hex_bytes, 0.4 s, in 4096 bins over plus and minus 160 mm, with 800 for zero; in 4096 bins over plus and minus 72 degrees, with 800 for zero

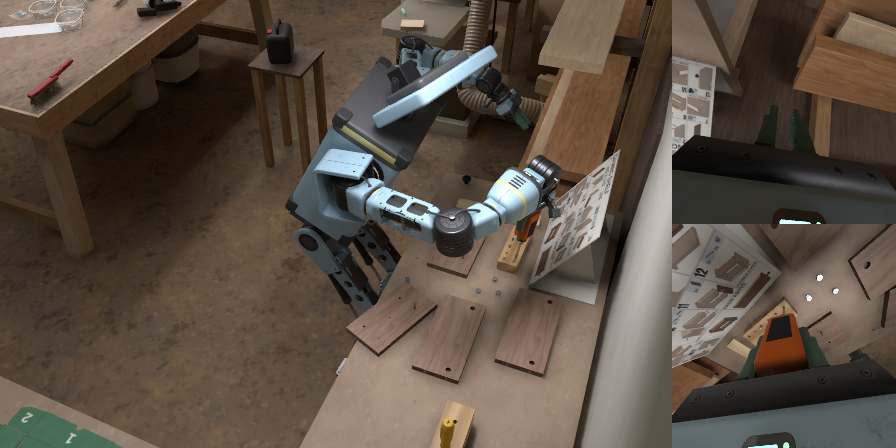R 480 1312 1393, -4 99 12, -82 3 -57, 42. L 607 1376 1981, 65 70 -29, 41 0 91, 18. Base. Camera 2312, -3 68 73, 100 5 0

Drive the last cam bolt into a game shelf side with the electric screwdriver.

78C7E28007F184A800B5D800800800800800800D6F800800800
